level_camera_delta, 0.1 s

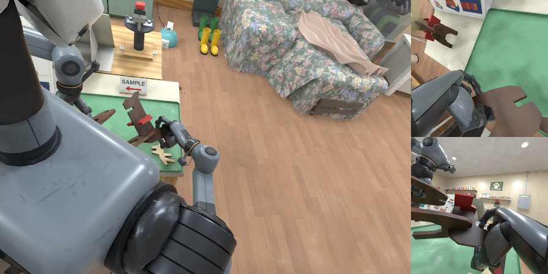R 6 766 597, -71 66 26, -24 -57 79, 20, tips 15 20 108, 26 73 108, 6 40 68, -13 38 63. L -227 703 531, 53 76 -37, 79 -61 -12, 6, tips 17 -28 107, 25 -63 109, 6 -37 71, -13 -35 65. Base. Camera 872, 19 77 61, 97 -24 0

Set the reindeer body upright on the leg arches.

R500500500500500500485t504516495i499484494m500500500r500500500 L521503507504516488494t503484493i499516491m500499499r500500500
